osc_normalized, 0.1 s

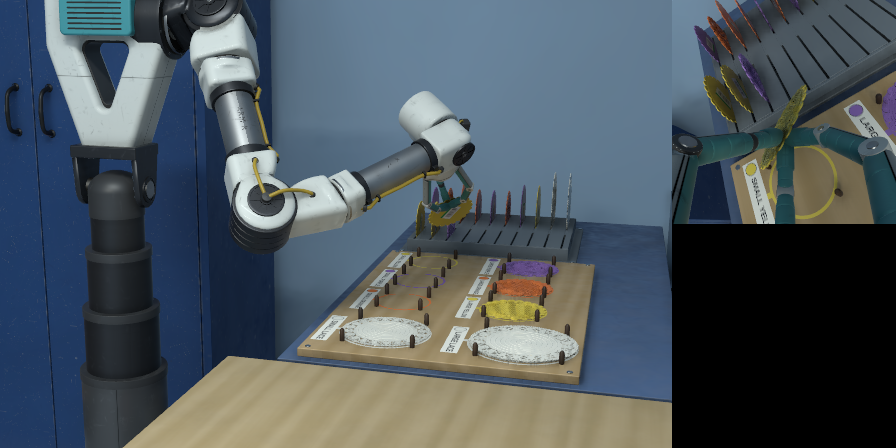R 305 -565 918, 76 -1 -65, -58 -47 -66, 0, tips 0 -7 199, 5 3 199, -3 3 199. Base. Camera -1578 -878 1300, 94 27 -22, 28 -96 0

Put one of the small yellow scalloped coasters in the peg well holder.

[-0.040, 0.030, -0.033, 0.080, 0.014, -0.071, 0.83, 0.000, 0.000, 0.000, 0.000, 0.000, 0.000, 0.000, 0.000, 0.000, 0.000, 0.000, 0.000]
